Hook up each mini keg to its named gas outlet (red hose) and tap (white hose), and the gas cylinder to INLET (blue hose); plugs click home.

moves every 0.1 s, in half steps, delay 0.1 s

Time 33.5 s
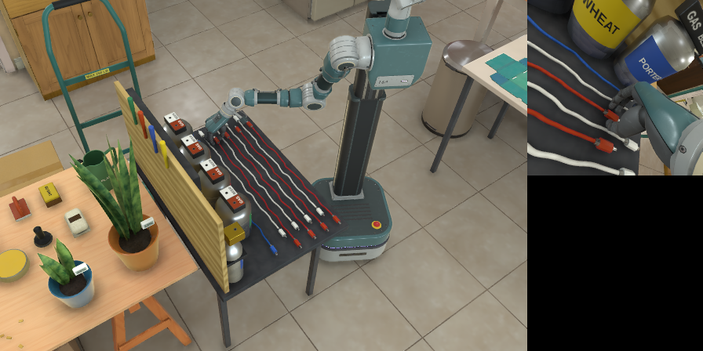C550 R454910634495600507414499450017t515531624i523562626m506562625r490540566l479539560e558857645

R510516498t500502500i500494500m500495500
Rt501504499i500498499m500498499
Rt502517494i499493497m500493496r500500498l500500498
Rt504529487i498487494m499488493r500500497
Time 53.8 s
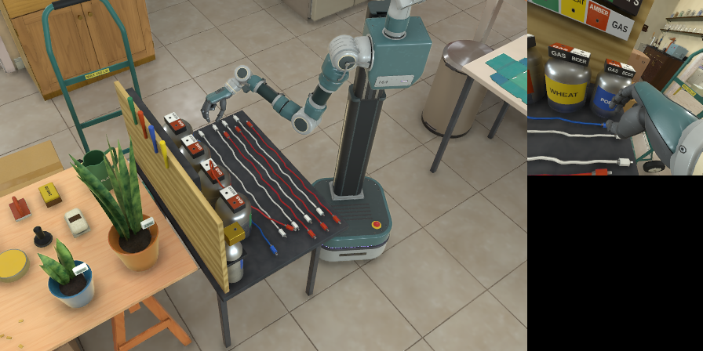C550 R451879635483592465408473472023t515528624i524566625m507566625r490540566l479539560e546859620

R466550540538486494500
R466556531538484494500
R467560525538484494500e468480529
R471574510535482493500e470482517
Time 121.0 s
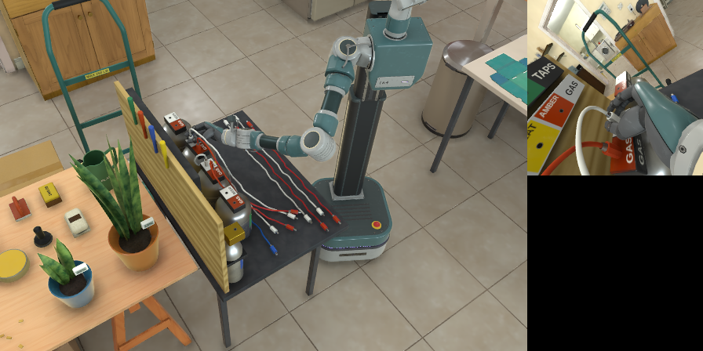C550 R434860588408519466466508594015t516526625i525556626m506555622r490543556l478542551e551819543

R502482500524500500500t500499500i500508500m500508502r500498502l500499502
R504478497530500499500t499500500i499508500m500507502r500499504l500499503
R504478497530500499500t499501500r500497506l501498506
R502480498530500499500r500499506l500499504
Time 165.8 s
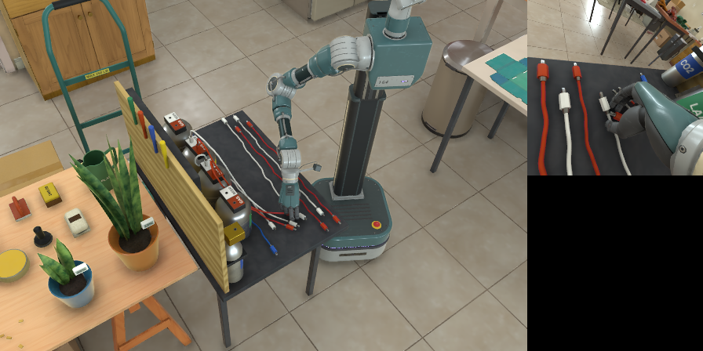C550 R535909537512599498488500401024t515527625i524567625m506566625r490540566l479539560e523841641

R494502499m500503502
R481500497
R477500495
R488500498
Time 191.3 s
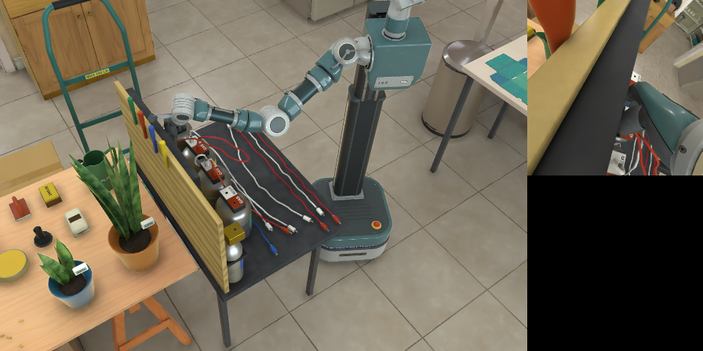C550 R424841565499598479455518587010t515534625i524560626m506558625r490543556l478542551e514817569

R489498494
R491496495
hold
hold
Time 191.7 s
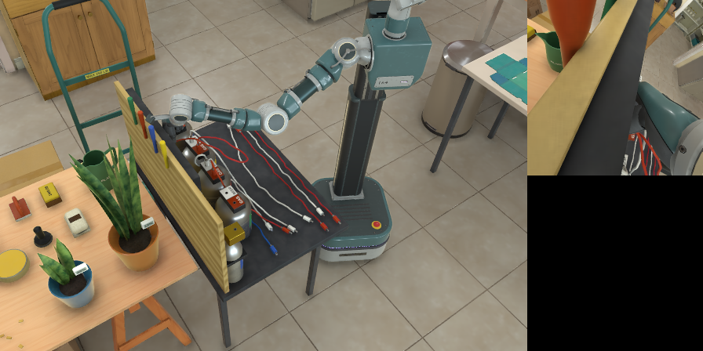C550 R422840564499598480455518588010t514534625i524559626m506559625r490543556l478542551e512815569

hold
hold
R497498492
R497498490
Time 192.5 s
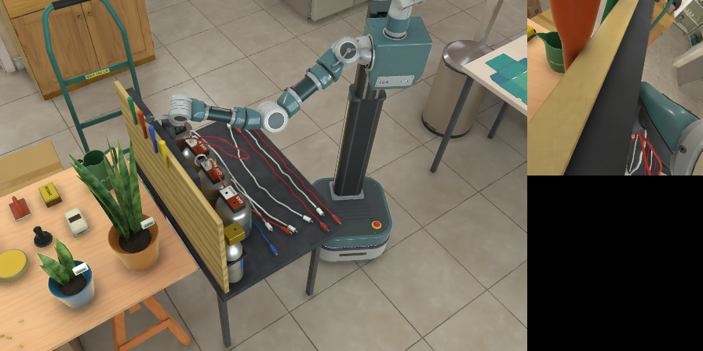C550 R422841565499598480455518588010t512535624i524559626m506560626r490543556l478542551e512814570

R493492495
R499492492
R501496492
R508500497
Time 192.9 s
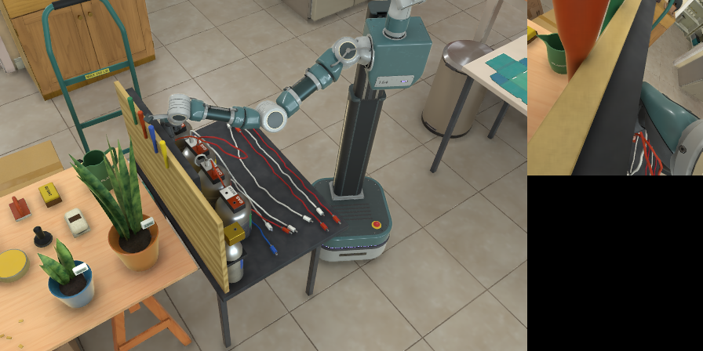C550 R421840564499598480455518588009t512535624i524559626m506561626r490543556l478542551e512814569

hold
hold
hold
hold
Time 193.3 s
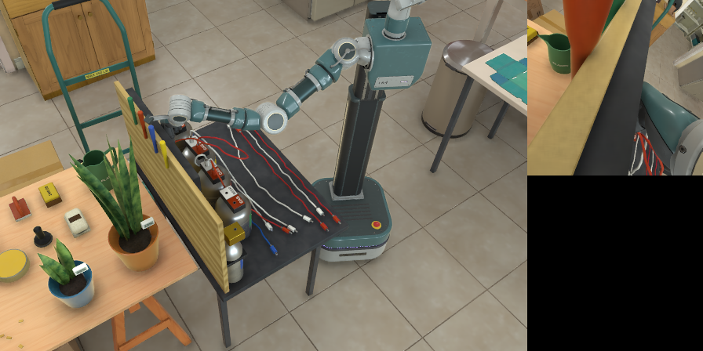C550 R421840563499598480455518588010t513535625i524559626m506560626r490543556l478542551e512814569

hold
R501498494t505526489i497486494m499486493
R498494486t505530486i497483493m499484492
R496494484t505531486
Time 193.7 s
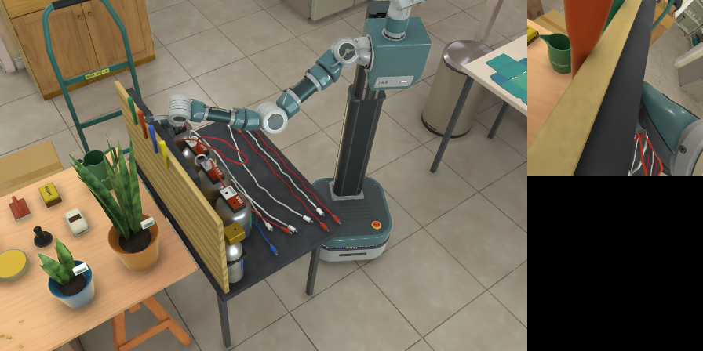C550 R421840563499598479455518588009t513535624i524560626m506560626r490543556l478542551e512814569

R496496484
R496496486m501484492
R500494488
R497494492
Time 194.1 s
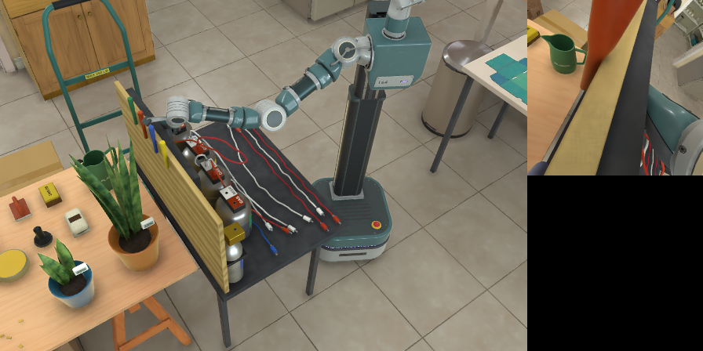C550 R420840561499598480456518588009t514536624i525561626m506560626r490543556l478542551e511811569

R493496495
R495500495
R497502492
R498500488
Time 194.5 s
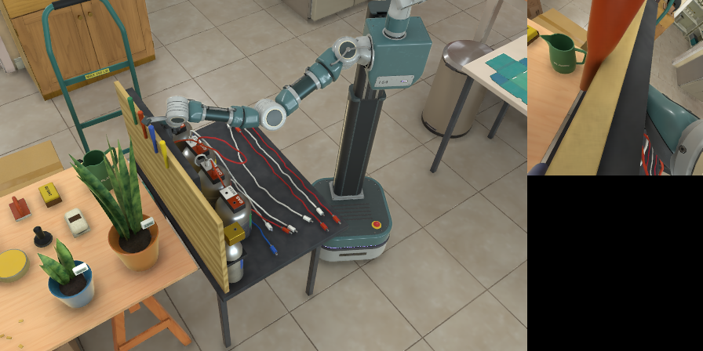C550 R420840561499598480456518588009t514537624i525561626m506560626r490543556l478542551e510811569

R500500490
R500500498
R499500508
R499500508
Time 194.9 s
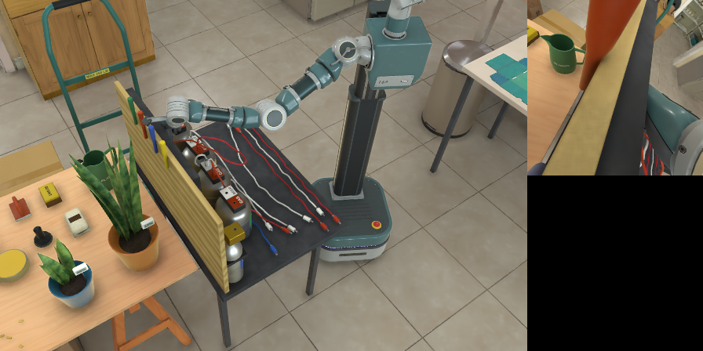C550 R420840562499598480455518588009t515536624i526561626m507560626r490543556l478542551e511812569

hold
hold
Rt504527488i496484494m499485493r500500501l500500501
R500498500t502514495i497492497m499493496r500498503l501499503
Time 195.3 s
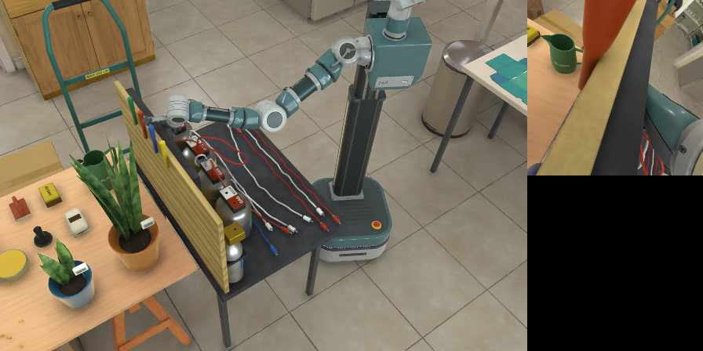C550 R420840562499598479455518588009t515536624i526560626m507560626r490543556l478542551e511812569

R502496498t501498499i498501499m499502499r500499505l501498507
R502496498t500493500i499505499m499505499r500499505l500499504
R502494500t501493500i499505500m500506500l500499502
R505492503t501494500i499504500m500505500r500500502l500500502
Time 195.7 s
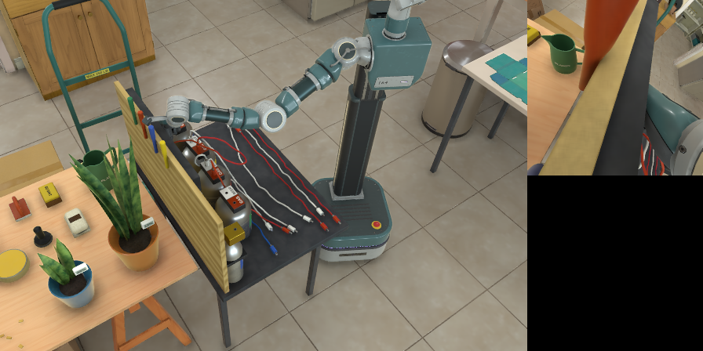C550 R420840562499598479455518587017t515531624i524563625m506564625r490541562l478540556e511812569

R516480514t500498500m500502500r500500502
R530470524i500500499m500499500r500500502
R550468539i500499500r500500502l500500501
R568476548t500501500e537544488
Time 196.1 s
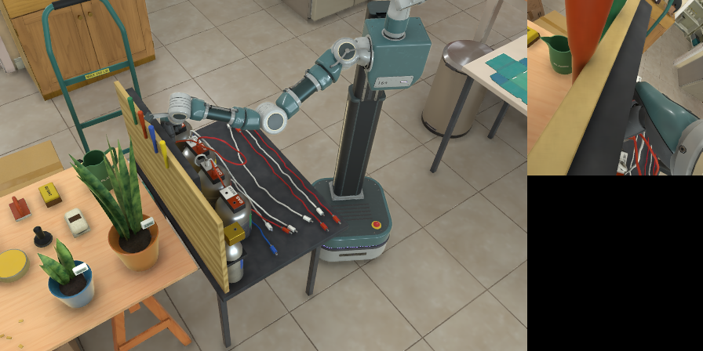C550 R424836565499598479455518587023t515528624i523566625m506566625r490541564l478540558e514816568

R579482557r500499501e552538468
R581486556r500499501l501500501e556522455
R554492538e537506466
R522498515r500500501l501499501
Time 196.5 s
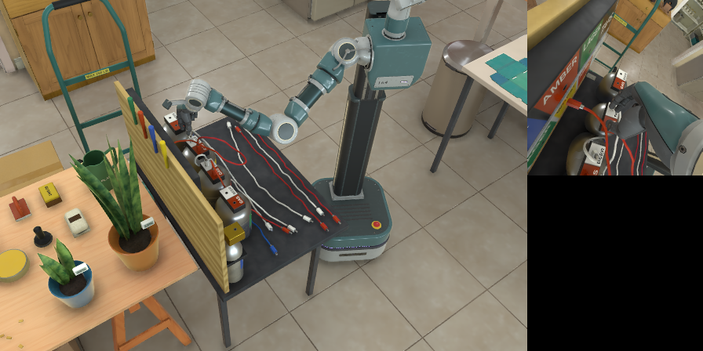C550 R439832575498598479455518587022t515528624i523565625m506565625r490540565l479540559e525822561

R503500504
hold
hold
hold
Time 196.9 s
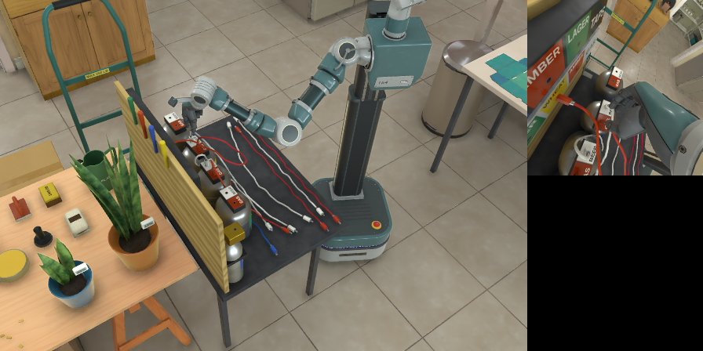C550 R440833576499598479455518587022t515528624i523565625m506565625r490540566l479539560e525822561

hold
hold
hold
R535490476503486506500e539500466
R567480451506472511500e581502435
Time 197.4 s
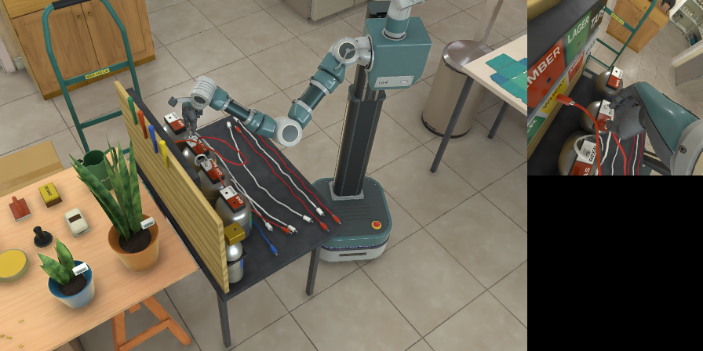C550 R442832575499598480452517586022t515528624i523565625m506565625r490540566l479539560e527822559

R585474432510466515500e596514441
R579474431513468518500
R571480435513468518500
R569482437511468519500
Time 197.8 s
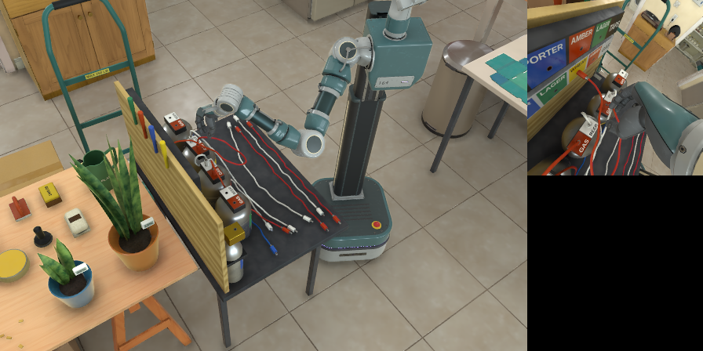C550 R458827561490599487432503573022t515528624i523565625m506565625r490540566l479539560e547828550

R571486437509468517500
R575490436508466515500e565544516
R574498438506464513500e560546523
R572508442506464511500
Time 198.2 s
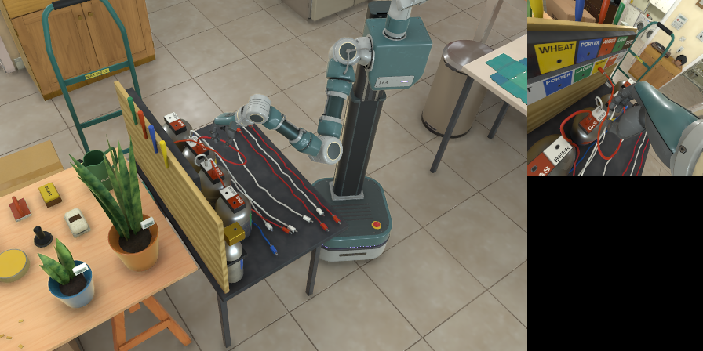C550 R472825547481598490416490554022t515528624i523565625m506565625r490540566l479539560e562837552

R572516444505464509500
R573522446505462507500
R573530450505462503500e558534536
R572538455506462501500e534544551
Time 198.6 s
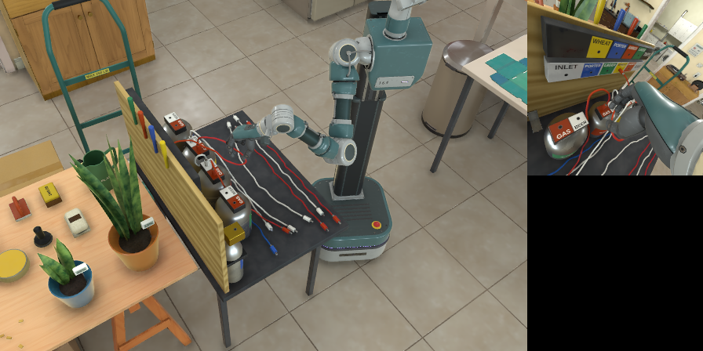C550 R487830536479597488406483529022t515528624i523565625m506565625r490540566l479539560e576844558

R568548457506462499500e514552567
R567554459506462497500e498552577
R569560463505462495500e492548580
R572564467507462493500e494542578
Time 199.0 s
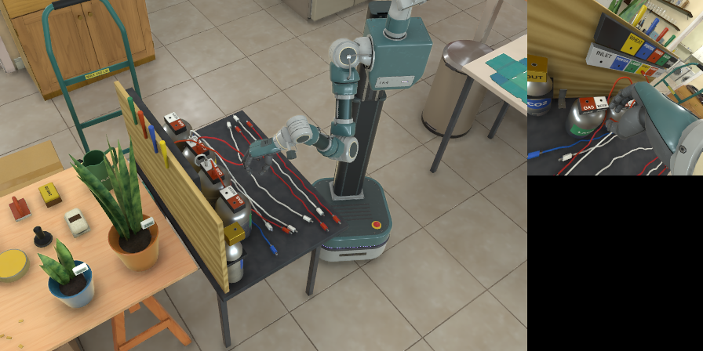C550 R501841527483598488401483501022t515528624i523565625m506565625r490540566l479539560e578855574

R570568469507462493500e489536576
R568570469507462493500e480530578
R565574474505462493500e462528583
R561578478505462491500e446522585
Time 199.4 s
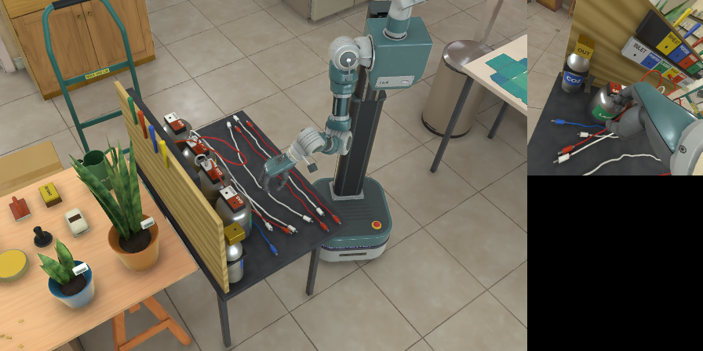C550 R516855520491599489404488474022t515528624i523565625m506565625r490540566l479539560e574862591

R554584484505462491500e432514587
R547586489505462491500e422504585
R538590494503462491500e420496583
R528594500500462490500e441494576
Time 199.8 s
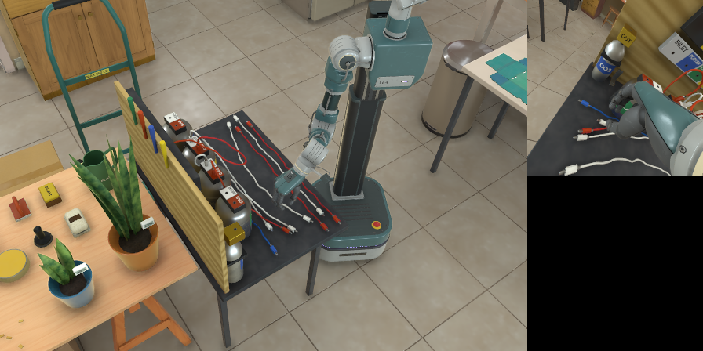C550 R526873517499600492415495448022t515528624i523565625m506565625r490540566l479539560e559863608

R513600506498462490500e462494571
R499602508498462490500e469490563
R485604508497464492500e463486552
R479598505497466494500
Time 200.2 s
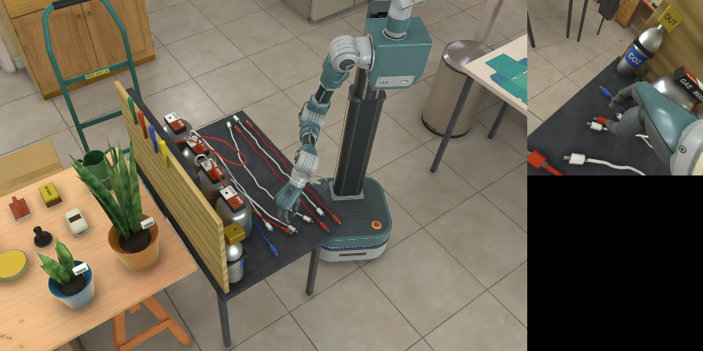C550 R528895518508599493432500427022t515528624i523565625m506565625r490540566l479539560e552861621

R484564502498478498500
R492522499
hold
hold
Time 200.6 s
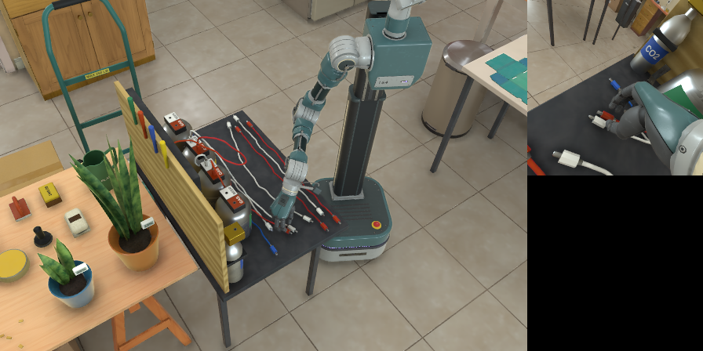C550 R526903518509599493439500421022t515528624i523565625m506565625r490540566l479539560e549860624

hold
hold
R498498500
R498500498
hold
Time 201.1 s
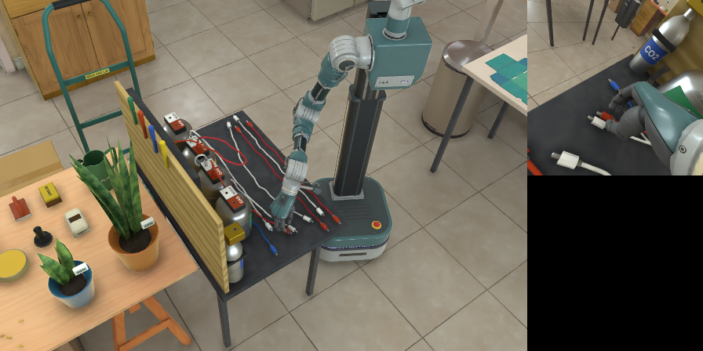C550 R525903518509599493439500421022t515528624i523565625m506565625r490540566l479539560e548860624

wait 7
R503498504
hold
hold
hold
